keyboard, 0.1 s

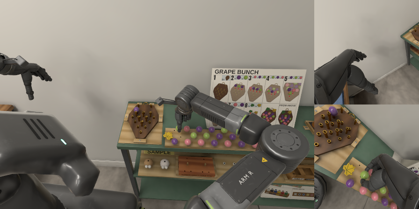R 86 633 503, -2 95 -31, 5 31 95, 14, tips 15 26 124, 15 67 125, 7 43 67, -10 41 60, -21 40 54. L -478 424 548, 0 100 0, -11 0 -99, 96, tips 15 12 123, 21 -106 124, 4 -106 125, -13 -107 122, -28 -104 102. Base. Camera 714, -2 70 72, 100 2 0

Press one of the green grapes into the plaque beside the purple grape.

R> a15 r8 w12 x14
